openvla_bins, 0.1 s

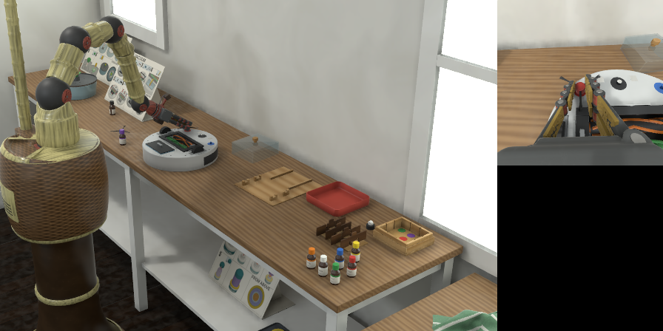R -296 -193 3490, 66 30 69, 60 34 -72, 22. Base. Camera 1400, 0 -91 -42

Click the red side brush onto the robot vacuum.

128 130 128 128 128 128 0 128 128 128
